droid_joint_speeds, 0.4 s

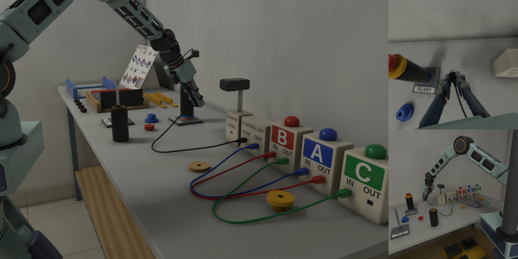R joints -50 47 -8 79 -7 21 20, 587 498 968, 49 30 -82, 53 -85 1, 16. Torso joints 374. Base. Camera 330 -764 1244, 18 94 -29, 98 -19 0

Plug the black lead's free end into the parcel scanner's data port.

[-0.07, -0.37, -0.29, 0.75, -0.01, -0.32, 0.21, 1.00, 0.000, 0.000, 0.000, 0.000]
